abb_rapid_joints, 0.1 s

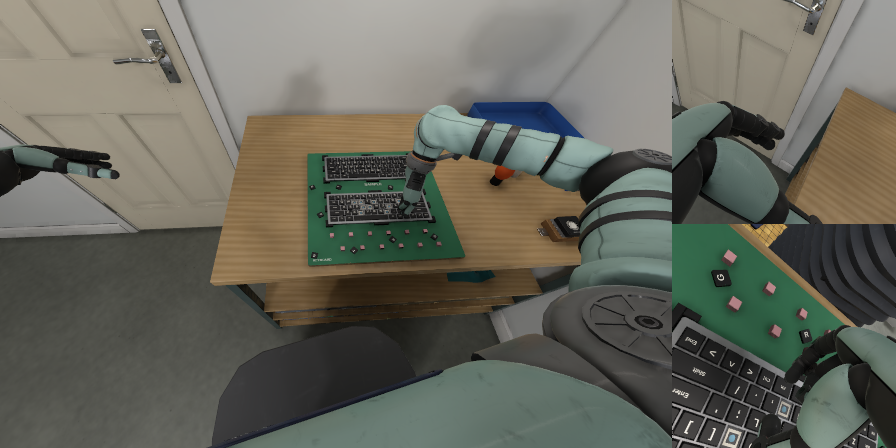R joints 57 71 -59 97 132 -99 -87, 446 -309 873, 31 -6 -95, -81 50 -30, 19, tips 14 17 90, 14 61 91, 5 36 62. L joints 34 94 -15 131 91 -59 134, 463 240 1103, 27 -78 -57, -79 -52 32, 81, tips 13 10 103, 18 -89 104, 3 -89 105. Torso joints 248. Camera 126 -20 1360, 51 -16 -84, -26 -97 3
T_ROB_R: MoveAbsJ [57.4,71.0,-59.0,96.6,132.4,-99.2,-86.7], vmax, fine, tool0;
T_ROB_R: g_MoveTo 19.4;
T_ROB_R: Set_thumb [13.6,16.6,90.4];
T_ROB_R: Set_index [13.8,60.8,91.4];
T_ROB_R: Set_middle [5.4,36.3,62.3];
T_ROB_L: MoveAbsJ [33.7,94.3,-14.7,131.4,91.4,-59.4,134.4], vmax, fine, tool0;
T_ROB_L: g_MoveTo 80.6;
T_ROB_L: Set_thumb [12.7,10.3,103.3];
T_ROB_L: Set_index [17.8,-89.0,104.3];
T_ROB_L: Set_middle [3.4,-89.5,105.3];
Set_torso [247.9];

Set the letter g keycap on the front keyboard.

T_ROB_R: MoveAbsJ [49.0,79.5,-56.1,102.9,134.1,-90.1,-84.9], vmax, fine, tool0;
T_ROB_R: g_MoveTo 17.1;
T_ROB_R: Set_thumb [13.7,17.7,90.2];
T_ROB_R: Set_index [13.7,57.4,91.5];
T_ROB_R: Set_middle [5.4,36.5,61.9];
T_ROB_L: MoveAbsJ [34.1,93.9,-15.0,131.2,91.3,-59.7,134.3], vmax, fine, tool0;
